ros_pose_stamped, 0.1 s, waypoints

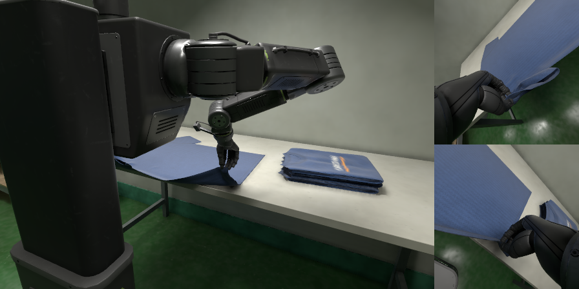R 367 -118 90, -21 2 -98, 98 -7 -21, 0, tips 13 38 102, 18 49 105, 3 48 104, -11 44 102, -24 46 92. L 294 367 119, -9 1 -100, -99 9 9, 0, tips 13 -36 102, 18 -49 105, 3 -48 105, -10 -44 102, -24 -46 92. Base. Camera -351 -393 408, 88 36 -30, 39 -92 1
right_pose: {position: {x: 0.3671, y: -0.1182, z: 0.0899}, orientation: {x: -0.727, y: -0.678, z: 0.072, w: 0.078}}
right_gripper: {position: 0.0000}
right_thumb: {thumb_x: 0.0132, thumb_y: 0.0382, thumb_z: 0.1022}
right_index: {index_x: 0.0177, index_y: 0.0493, index_z: 0.1051}
right_middle: {middle_x: 0.0034, middle_y: 0.0475, middle_z: 0.1044}
right_ring: {ring_x: -0.0106, ring_y: 0.0443, ring_z: 0.1020}
right_little: {little_x: -0.0237, little_y: 0.0456, little_z: 0.0921}
left_pose: {position: {x: 0.2936, y: 0.3668, z: 0.1191}, orientation: {x: 0.672, y: -0.739, z: -0.032, w: 0.030}}
left_gripper: {position: 0.0000}
left_thumb: {thumb_x: 0.0133, thumb_y: -0.0362, thumb_z: 0.1022}
left_index: {index_x: 0.0176, index_y: -0.0491, index_z: 0.1047}
left_middle: {middle_x: 0.0030, middle_y: -0.0483, middle_z: 0.1045}
left_ring: {ring_x: -0.0104, ring_y: -0.0443, ring_z: 0.1024}
left_little: {little_x: -0.0236, little_y: -0.0458, little_z: 0.0921}
base: {forward: 0.0000, left: 0.0000, turn_left: 0.000}

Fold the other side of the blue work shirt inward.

right_pose: {position: {x: 0.3762, y: -0.1181, z: 0.0930}, orientation: {x: -0.727, y: -0.678, z: 0.072, w: 0.078}}
right_gripper: {position: 0.0003}
right_thumb: {thumb_x: 0.0142, thumb_y: 0.0452, thumb_z: 0.0992}
right_index: {index_x: 0.0169, index_y: 0.0436, index_z: 0.1028}
right_middle: {middle_x: 0.0036, middle_y: 0.0464, middle_z: 0.1041}
right_ring: {ring_x: -0.0106, ring_y: 0.0447, ring_z: 0.1021}
right_little: {little_x: -0.0236, little_y: 0.0456, little_z: 0.0921}
left_pose: {position: {x: 0.3200, y: 0.3692, z: 0.1430}, orientation: {x: 0.668, y: -0.743, z: -0.026, w: 0.025}}
left_gripper: {position: 0.0002}
left_thumb: {thumb_x: 0.0136, thumb_y: -0.0424, thumb_z: 0.0998}
left_index: {index_x: 0.0172, index_y: -0.0433, index_z: 0.1028}
left_middle: {middle_x: 0.0033, middle_y: -0.0478, middle_z: 0.1043}
left_ring: {ring_x: -0.0104, ring_y: -0.0451, ring_z: 0.1024}
left_little: {little_x: -0.0235, little_y: -0.0467, little_z: 0.0921}
base: {forward: -0.0002, left: 0.0000, turn_left: 0.000}
